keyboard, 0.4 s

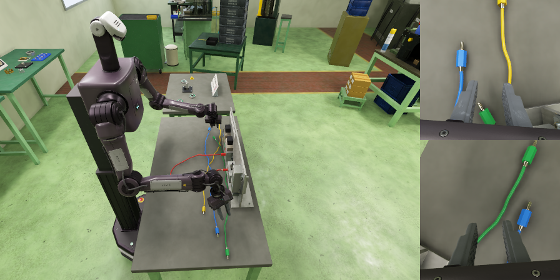R 88 978 588, 28 90 -32, -84 6 -55, 30. L 50 978 1297, 12 91 40, 98 -6 -17, 30. Base. Camera 1060, 1 65 76, 100 -2 0

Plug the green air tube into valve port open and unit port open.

R> d4 f7 s65 k1 e13 j1 L> a3 f8 w56 q17 j2
